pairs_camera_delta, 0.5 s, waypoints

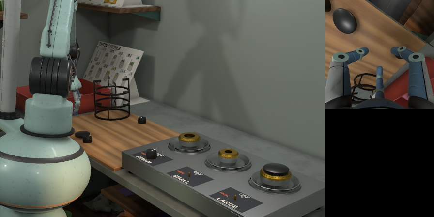R -382 6 1999, 0 96 28, -61 -22 76, 60, tips 0 -38 146, 33 19 147, -33 19 147. Base. Camera 673, 1 -96 -29

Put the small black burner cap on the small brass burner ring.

position x=-58 y=+7 z=+58 rotation rx=+0.3 ry=-0.1 rz=+0.7 grip=+1 thumb thumb_x=+0 thumb_y=+0 thumb_z=+0 index index_x=+0 index_y=+0 index_z=+0 middle middle_x=+0 middle_y=+0 middle_z=+0 | base forward=-1 left=+0 turn_left=+0.0
